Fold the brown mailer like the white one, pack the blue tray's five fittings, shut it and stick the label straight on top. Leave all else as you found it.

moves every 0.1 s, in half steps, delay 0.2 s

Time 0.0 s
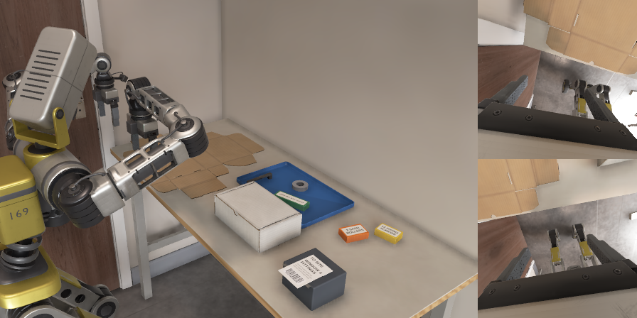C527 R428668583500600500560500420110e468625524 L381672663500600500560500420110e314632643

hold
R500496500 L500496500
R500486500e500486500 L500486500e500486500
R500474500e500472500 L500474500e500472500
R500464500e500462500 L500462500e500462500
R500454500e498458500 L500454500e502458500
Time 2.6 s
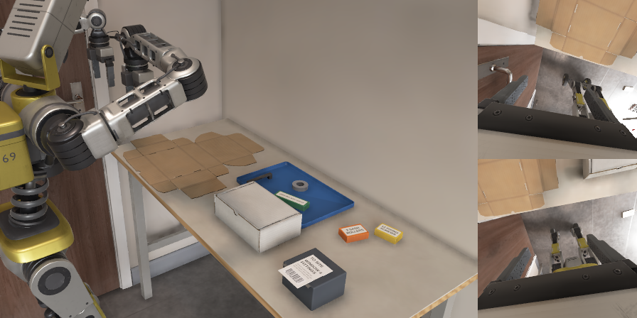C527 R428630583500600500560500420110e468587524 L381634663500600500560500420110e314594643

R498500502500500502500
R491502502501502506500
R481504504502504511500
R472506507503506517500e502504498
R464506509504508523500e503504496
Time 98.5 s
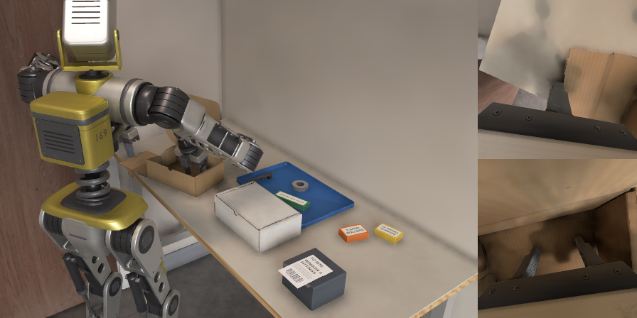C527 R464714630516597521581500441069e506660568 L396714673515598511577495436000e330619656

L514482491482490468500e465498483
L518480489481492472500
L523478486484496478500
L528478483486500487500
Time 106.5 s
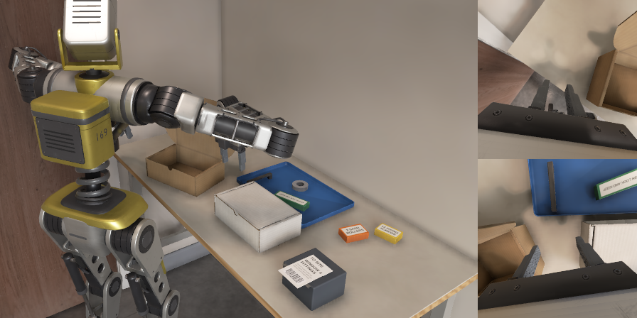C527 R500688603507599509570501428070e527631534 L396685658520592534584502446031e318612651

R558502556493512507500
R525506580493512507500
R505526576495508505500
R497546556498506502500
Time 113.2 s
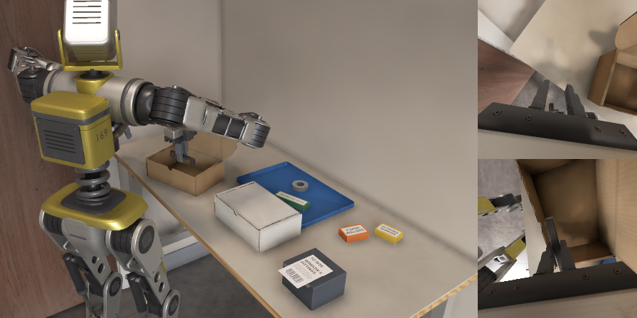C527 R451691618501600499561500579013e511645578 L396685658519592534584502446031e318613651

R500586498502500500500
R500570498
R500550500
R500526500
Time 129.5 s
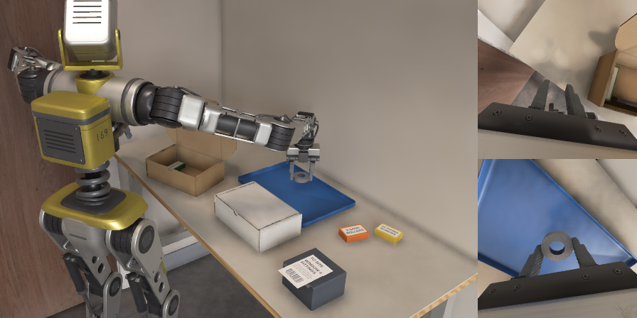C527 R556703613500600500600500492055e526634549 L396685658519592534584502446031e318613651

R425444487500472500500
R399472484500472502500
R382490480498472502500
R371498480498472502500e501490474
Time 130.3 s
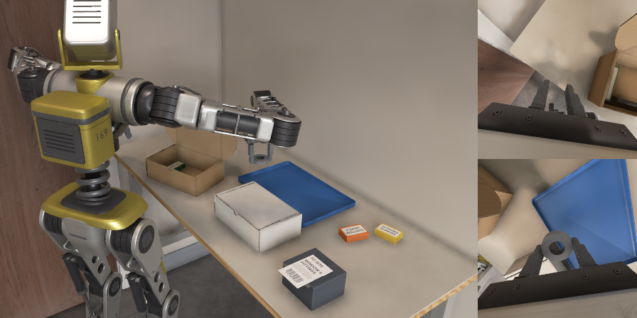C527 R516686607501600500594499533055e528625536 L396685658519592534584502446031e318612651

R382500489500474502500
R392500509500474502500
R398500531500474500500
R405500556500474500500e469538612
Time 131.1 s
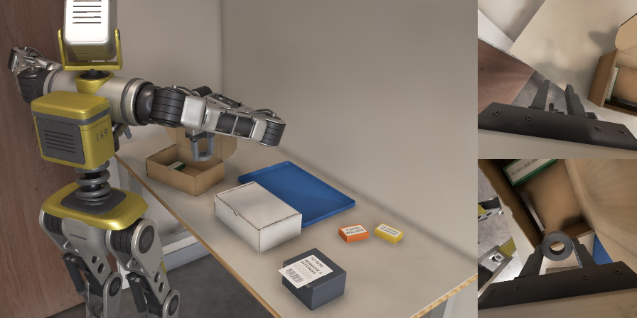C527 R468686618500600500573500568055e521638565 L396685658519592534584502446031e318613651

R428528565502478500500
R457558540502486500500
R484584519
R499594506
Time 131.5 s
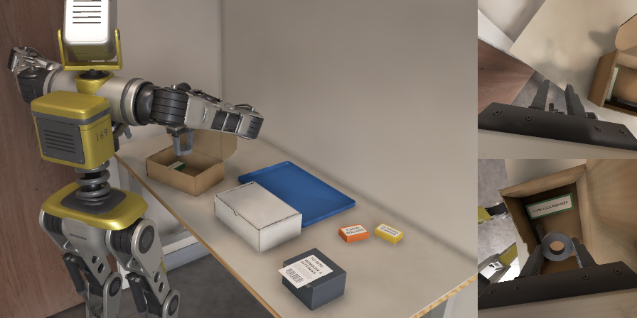C527 R451690634501600500560500580055e507642586 L396685658519592534584502446031e318612651

R502590502
R502574500
R502554498
R500528498
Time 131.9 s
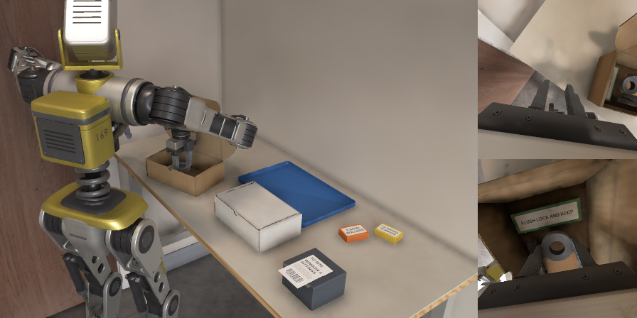C527 R451710635500600500560500580055e502650586 L396685658519592534584502446031e318612651

R500508500
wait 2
R500504500500500500510
R500504500500500500509
hold
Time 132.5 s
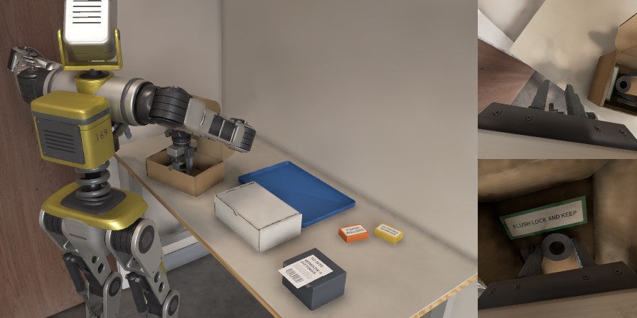C527 R451715635500600500560500580055e501652584 L396685658519592534584502446031e318612651

hold
R498480500e507486505
R498436498
R500400498
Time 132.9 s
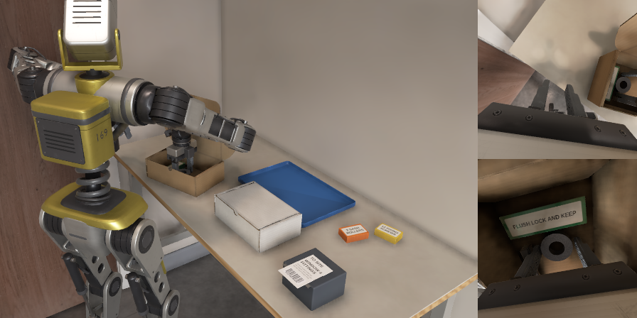C527 R451715635500600500559500580064e501652584 L396685658519592534584502446031e318613651

R501392496
R516410483500508500500
R545442458500524500500
R570470436498536500500
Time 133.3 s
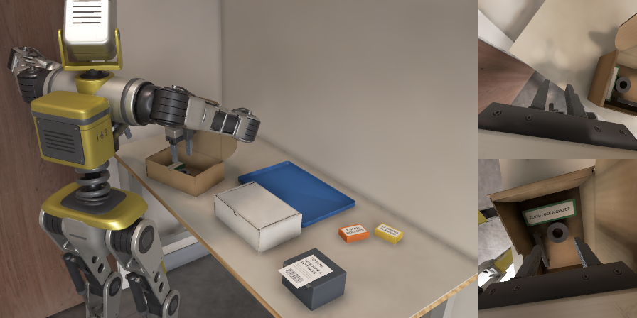C527 R451694634500600501560499580064e505645587 L396685658519592534584502446031e318612651

R582488425498542500500
R587498422500546500500
R589500420500546500500
R587498424498544500500
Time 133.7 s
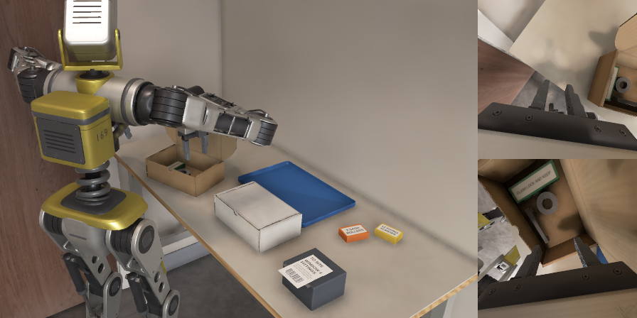C527 R466688620500600500580499560064e516641573 L396685658519592534584502446031e318613651

R586498429498542500500
R586500436500540500512
R587502440500540500500
R593502443498542500500
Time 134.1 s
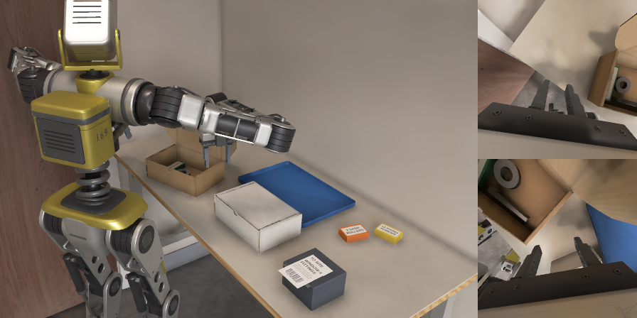C527 R486688603500600500595500530064e526634547 L396685658519592534584502446031e317613651

R604500441498546500500
R610500438500548500500
R611502435500548500500
R611502435500548500500
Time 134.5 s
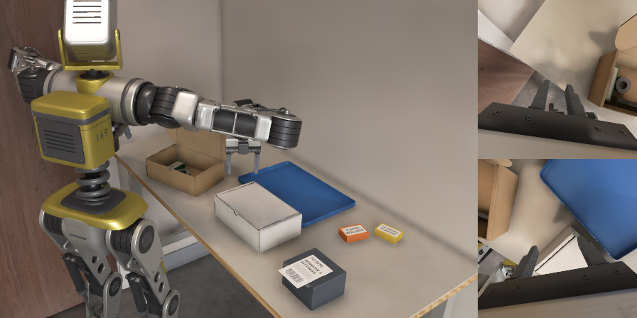C527 R507688590500600500600500496076e527620525 L396685658519592534584502446031e317613651

R613502437500548500500
R613502435498548500500e481470462
R613500435498550500500e484480470
R611500436500550498500
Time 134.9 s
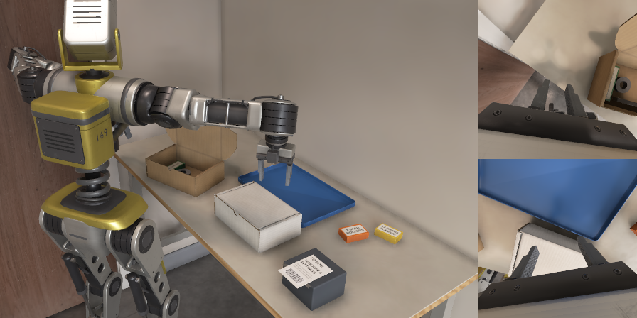C527 R532688575500600500592500460076e523606511 L396685658519592534584502446031e318613651

R611502436500548498500
R613502437500548500500
R611502436500548500500
R606502438498546498500
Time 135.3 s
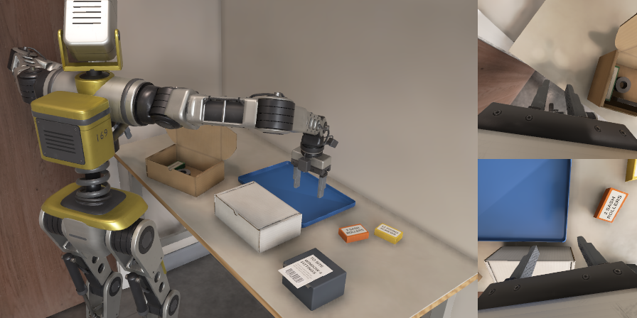C527 R557688561500600500570500429076e520603506 L396685658519592534584502446031e317613651

R602500441498544498500
R587512450500538500500
R569536461500530500500
R544556476498520500500
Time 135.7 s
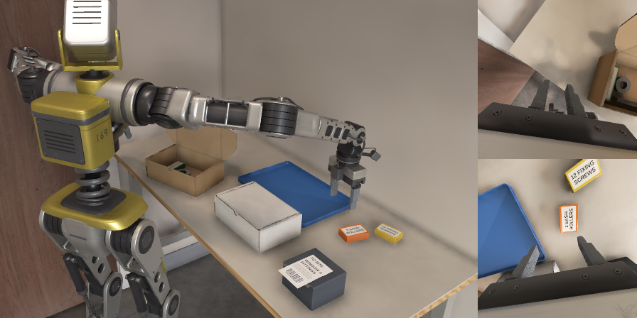C527 R580689547500600500542500409076e522607510 L396685658519592534584502446031e317613651

R518568491
R504556499
R500526500
hold
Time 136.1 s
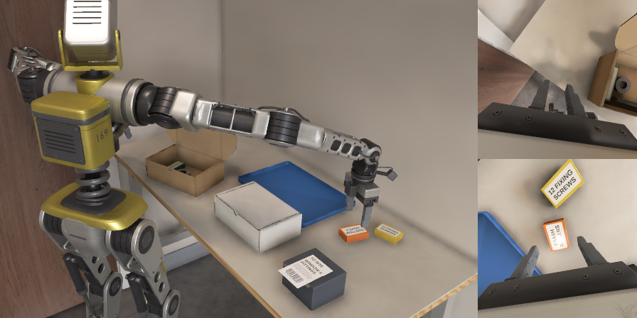C527 R587701543499600500530500405076e526617518 L396685658519592534584502446031e317613651

hold
R500500500
R500516500
R498542500500498500500
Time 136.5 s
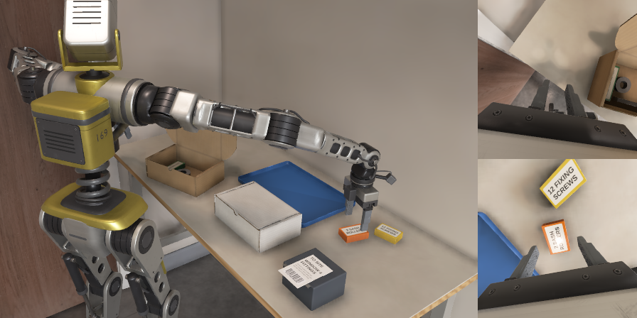C527 R587703543499600500531500405076e526618519 L396685658519592534584502446031e317613651

R496558499500496500500
R498558500
R500540500
R500518500
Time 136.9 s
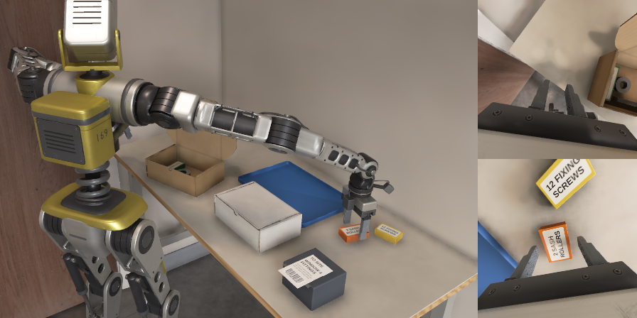C527 R587712542499600500532500405076e526622522 L396685658519592534584502446031e318613651

hold
hold
R500500500500500500496
hold
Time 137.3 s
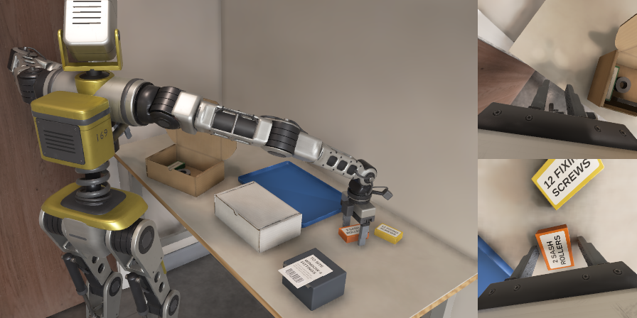C527 R587716542500600500532500405076e526626525 L396685658519592534584502446031e318613651

R500500500500500500496
hold
R500500500500500500496
hold
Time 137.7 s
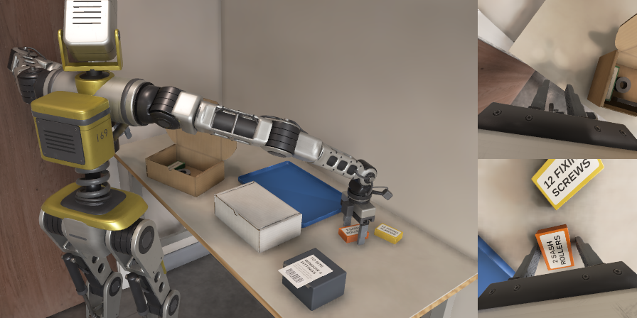C527 R587716542500600500532500405068e526626525 L396685658519592534584502446031e318613651

R500500500500500500496
hold
R500500500500500500496
hold
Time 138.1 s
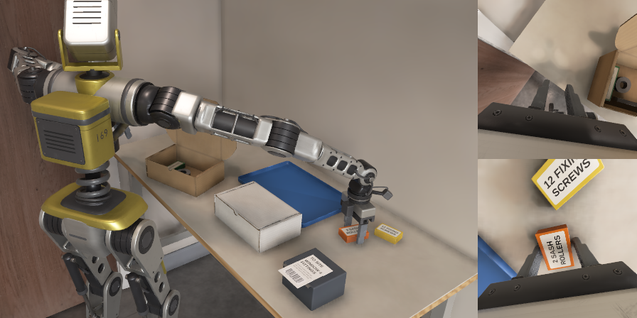C527 R587716542500600500532500405060e526626525 L396685658519592534584502446031e318613651

R500500500500500500496
hold
R500500500500500500496
hold
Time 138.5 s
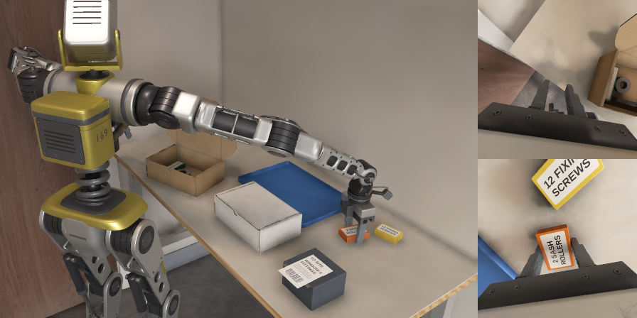C527 R587716542500600500532500405052e526626525 L396685658519592534584502446031e318613651

R500500500500500500496
hold
hold
R500500500500500500506
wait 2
R500460500500498500500
R500418500
R498394500500494500500
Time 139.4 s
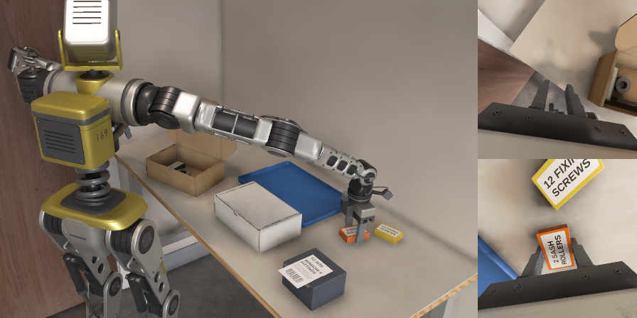C527 R587716542500600500532500405049e526626525 L396685658519592534584502446031e318613651

R491396506500490500500
R465416520500488500500
R436440536500486500500
R412468552500486502500e478462459
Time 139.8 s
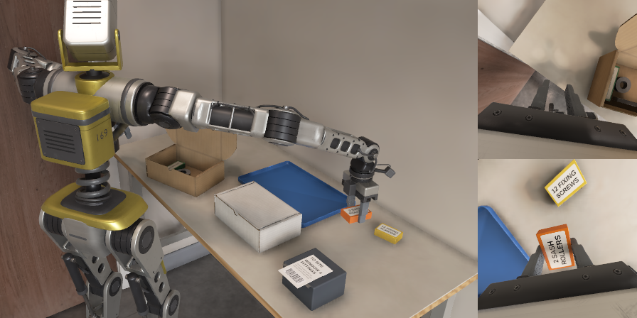C527 R586695543500600499537499407049e525613516 L396685658519592534584502446031e318613651

R396490561500486502500
R389500565502486502500
R385500565502486502500
R383500566500486502500
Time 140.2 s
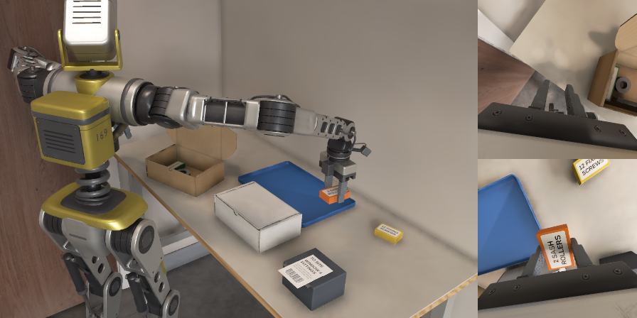C527 R568687554501600499546499411049e521604507 L396685658519592534584502446031e318613651

R382500568500486502500
R382500568500486502500
R383500566502486500500
R385498567502486500500
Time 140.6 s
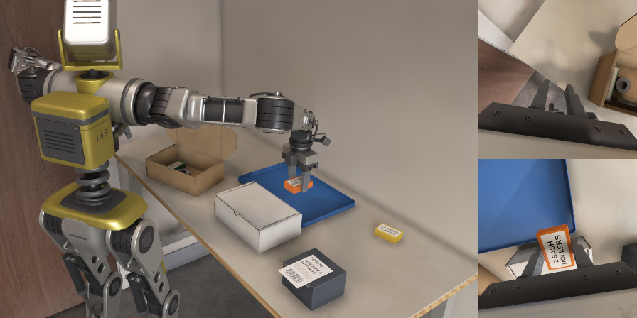C527 R543686568500600499556499417049e520603507 L396685658519592534584502446031e318613651

R385498567500488502500
R385500567500488502500
R385500567500486500500
R389498564500486500500e516570593
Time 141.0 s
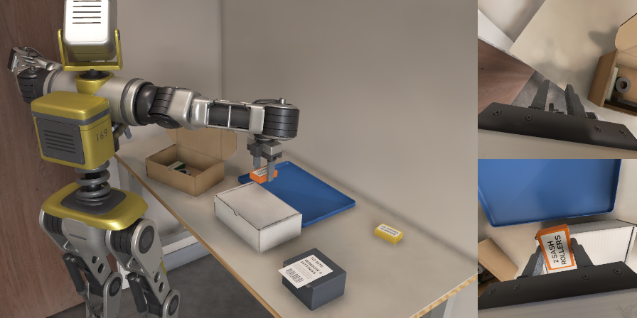C527 R517686583500600499564499423049e525611515 L396685658519592534584502446031e318613651

R398498561500488502500e504568603
R406498563500488502500e493568607
R410500564502488500500e482560611
R416500571502488500500e473550613
